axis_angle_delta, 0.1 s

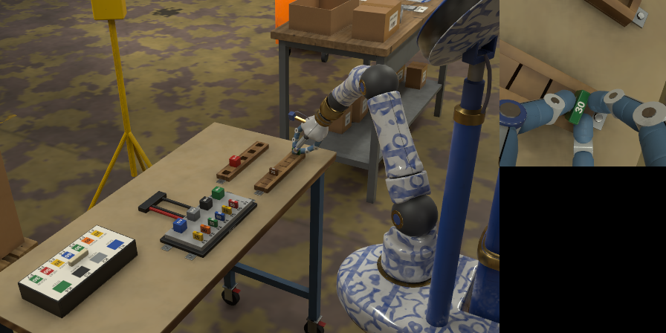R 550 -326 36, 57 0 -82, 0 -100 -1, 13, tips 0 -16 147, 12 7 147, -12 7 146. Base. Camera -268 1288 1023, 46 -73 -50, -86 -51 -3

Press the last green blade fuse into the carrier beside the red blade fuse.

position: 0.0 0.0 -0.3; gripper: 1.1; thumb: 0.0 -0.1 0.1; index: 0.1 0.0 0.0; middle: 0.3 -0.2 0.1
